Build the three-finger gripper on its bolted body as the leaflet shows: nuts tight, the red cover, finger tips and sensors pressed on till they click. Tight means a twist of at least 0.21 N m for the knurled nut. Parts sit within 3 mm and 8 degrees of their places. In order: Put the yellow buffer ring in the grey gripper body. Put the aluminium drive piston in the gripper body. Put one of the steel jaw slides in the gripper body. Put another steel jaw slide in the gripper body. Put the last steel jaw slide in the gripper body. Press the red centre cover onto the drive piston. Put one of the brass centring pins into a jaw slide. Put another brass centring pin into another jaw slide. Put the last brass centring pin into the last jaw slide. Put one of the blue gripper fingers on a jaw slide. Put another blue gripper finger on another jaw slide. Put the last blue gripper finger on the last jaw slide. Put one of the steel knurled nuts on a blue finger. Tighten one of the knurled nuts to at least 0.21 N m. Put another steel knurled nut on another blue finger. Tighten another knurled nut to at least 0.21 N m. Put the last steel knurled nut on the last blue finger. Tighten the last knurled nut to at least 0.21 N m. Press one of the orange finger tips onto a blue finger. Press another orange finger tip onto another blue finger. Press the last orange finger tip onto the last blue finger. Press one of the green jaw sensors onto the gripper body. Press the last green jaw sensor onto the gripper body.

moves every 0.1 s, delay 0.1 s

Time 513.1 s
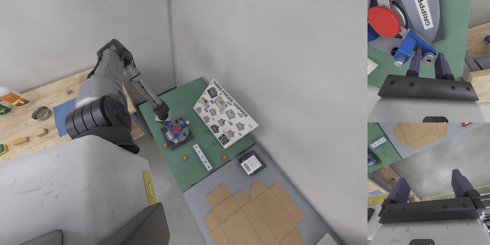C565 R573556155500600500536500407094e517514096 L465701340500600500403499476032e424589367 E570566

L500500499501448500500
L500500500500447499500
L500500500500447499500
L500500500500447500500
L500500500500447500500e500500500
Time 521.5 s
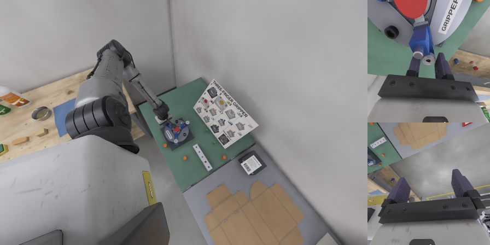C565 R573556155500600500536500407094e517514096 L465701340500600500427500432032e424589367 E570566

L500500500500447500500
L500500500500447500500
L500500500500447500500
L500500500500448500500
L500500500500448500500
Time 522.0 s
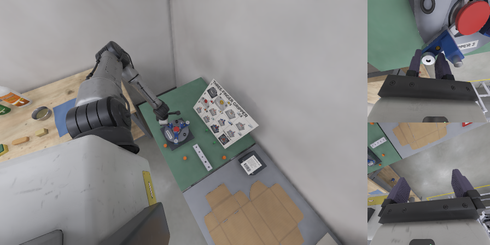C565 R573556155500600500536500407094e517514096 L465701340499600500529500404032e422591366 E570566

L500500500500447500500
L500500500501447500500
L500500500501447500500
L500500500500447499500
L500500500500447499500e499499500
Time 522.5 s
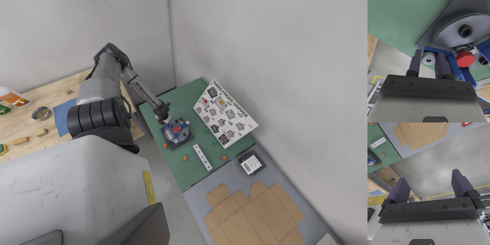C565 R573556155500600500536500407094e517514096 L465701340499600500593501464032e420592365 E570566

L500500500500447500500
L501500500500448500500
L499500499500448500500
L500500500500451500500
L500500500500469500500
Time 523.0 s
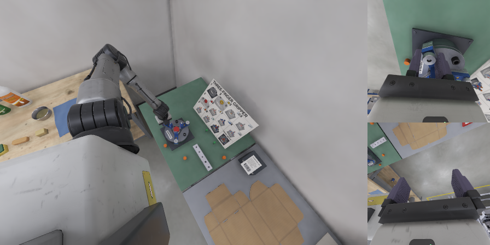C565 R573556155500600500536500407094e517514096 L465701340500600500581500559032e419592364 E570566

L500500500
hold
hold
L500500500500500500480
hold
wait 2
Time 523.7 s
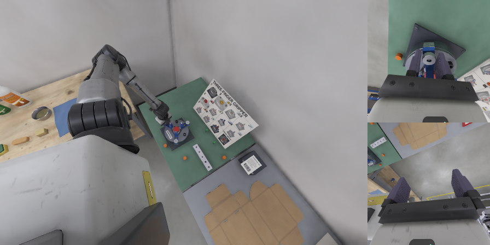C565 R573556155500600500536500407094e517514096 L465701340500600500569500573032e418593364 E570566

hold
hold
L500500500
hold
L500500500500512500500
L500500500500534500500
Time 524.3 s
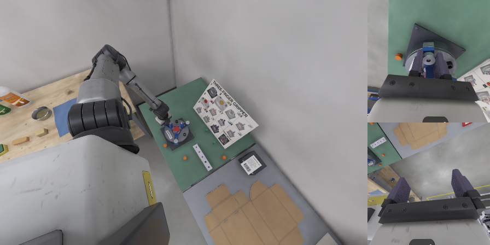C565 R573556155500600500536500407094e517514096 L465701340500600500571500571026e418593364 E570566

L500500500500548500500
L500500500500552500500
L500500500500553500500
L500500500500553500500
L500500500500553500500
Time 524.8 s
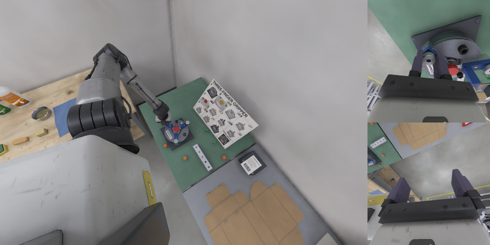C565 R573556155500600500536500407094e517514096 L465701340500600500599500487026e420592365 E570566

L500500500500552500500
L500500500500552500500
L500500500500553500500
L500500500500553500500
L500500500500553501500
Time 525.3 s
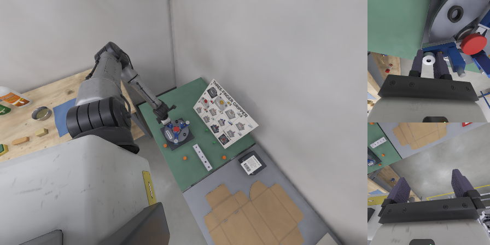C565 R573556155500600500536500407094e517514096 L465701340500600500542500409026e422591366 E570566

L500500500500552501500
L500500500500552500500
L500500500500553500500
L500500500500553500500
L500500500500553500500
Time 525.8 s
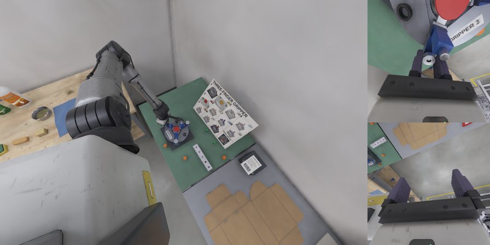C565 R573556155500600500536500407094e517514096 L465702340500600500446500416026e423590366 E570566

L500500500500553500500
L500500500500553500500
L500500500500552501500
L500500500500552501500e506498502
L500500499500553500500
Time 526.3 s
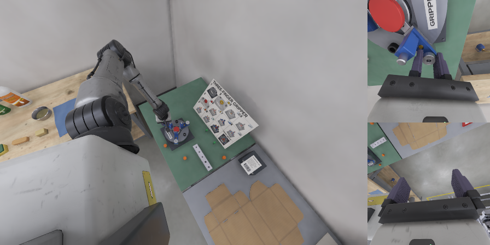C565 R573556155500600500536500407094e517514096 L465702340500600500400500500026e425589367 E570566

L500500500500553500500
L500500499500553501500
L500500500500553501500
L500500500500553500500
L500500500500552500500
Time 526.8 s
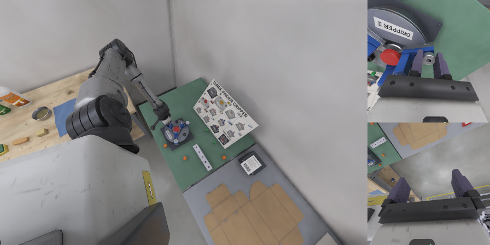C565 R573557155500600500536500407094e517514096 L465702340500600500439500579026e427589368 E570566

L500500500500552501500
L500500500500553501500
L500500500500553500500
L500500500500541500500
L500500500500519500500
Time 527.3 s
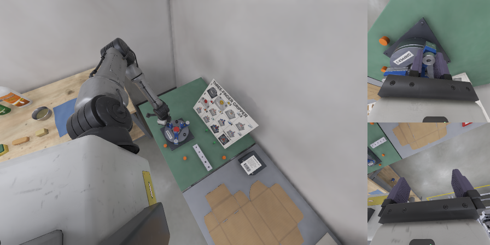C565 R573557155500600500536500407094e517514096 L465702340500600500534500594026e428588368 E570566

L500500500500505500500
hold
hold
L500500500500500500510
L500500500500500500506
hold
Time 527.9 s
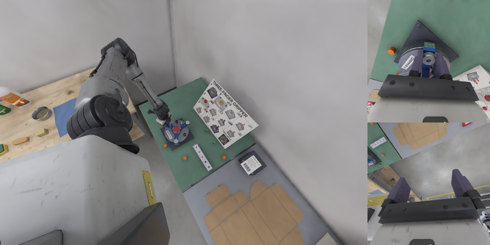C565 R573557155500600500536500407094e517514096 L465702340500600500550500587029e429588368 E570566

hold
L500500500500488500500
L500500500500467500500
L500500500500453500500
L499500500500448500500
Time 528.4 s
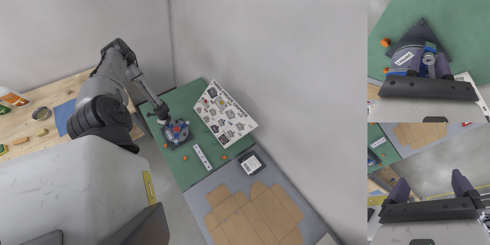C565 R573557155500600500536500407094e517514096 L465702340500600500510500600032e428589368 E570566

L500500500500448500500
L500500500501448500500
L500500500501448500500
L500500500500448500500
L500500500500448500500
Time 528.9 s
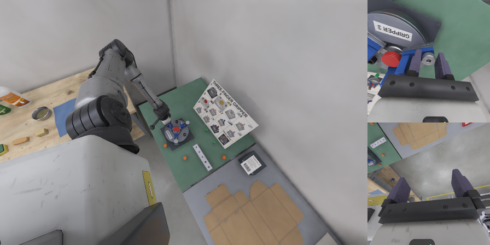C565 R573557155500600500536500407094e517514096 L465702340499600500422499562032e426589367 E570566

L500500500500448500500
L500500500500460500500e501499501
L500500500501481500500
hold
L499500499500500500500
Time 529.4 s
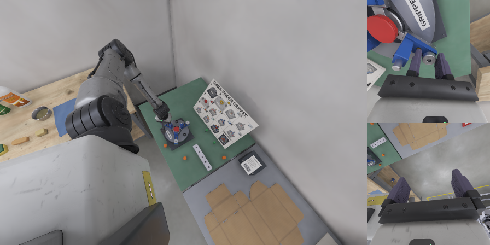C565 R573556155500600500536500407094e517514096 L465702340500600501401499510032e426589367 E570566

hold
L500500500500500500480
hold
hold
hold
hold
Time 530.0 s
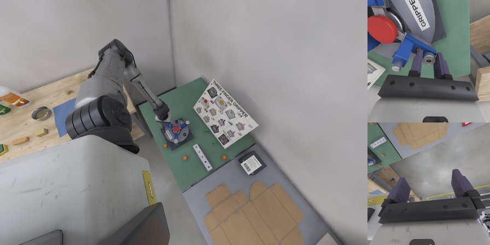C565 R573556155500600500536500407094e517514096 L465702340500600501401500510027e426589367 E570566

hold
L500500500500511500500
L500500500500531500500
L500500500499543500500
L500500500499547500500
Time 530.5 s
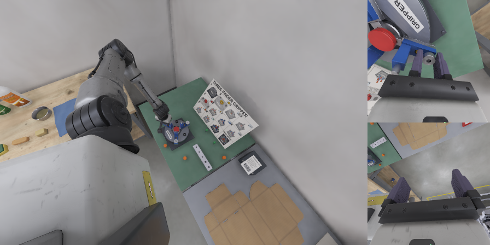C565 R573556155500600500536500407094e517514096 L465702340500600500412500548026e426589368 E570566

L500500500500548500500
L500500500500548500500
L500500500500547500500
L500500500500548500500
L500500500500548501500
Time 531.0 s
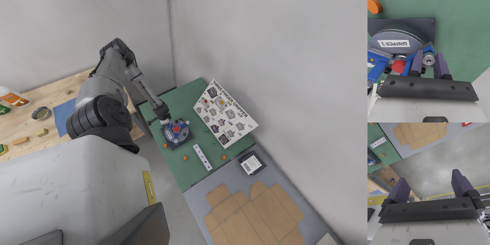C565 R573556155500600500536500407094e517514096 L465702340500600500474500597026e427588368 E570566

L500500499500548501500
L501500499500538500500
L500500499499519500500
hold
L500500499500502500500
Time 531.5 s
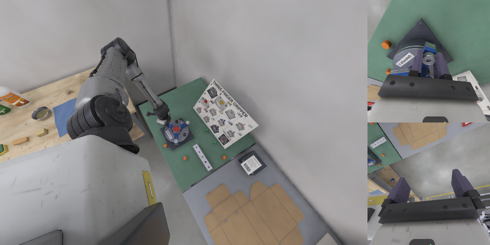C565 R573556155500600500536500407094e517514096 L465702340500600500534500594026e428588368 E570566

hold
hold
L500500499500501500510
hold
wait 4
L500500501
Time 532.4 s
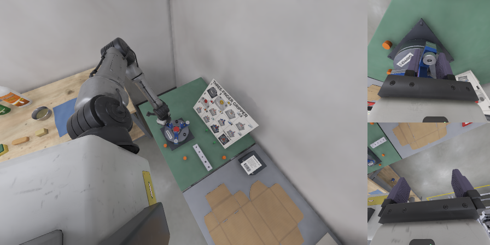C565 R573556155500600500536500407094e517514096 L465702340500600500534500594036e428588368 E570566

hold
hold
L500490500
L500478500
L500467500
L500462496500501500500
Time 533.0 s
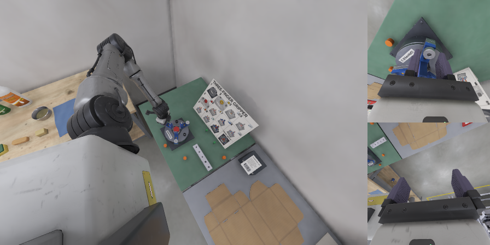C565 R573556155500600500536500407094e517514096 L465695340500600500535500594036e427585369 E570566

L500469481500505500500
L499482466500508500500
L499499458499510500500
L499513457499510500500
L499523459500510500500
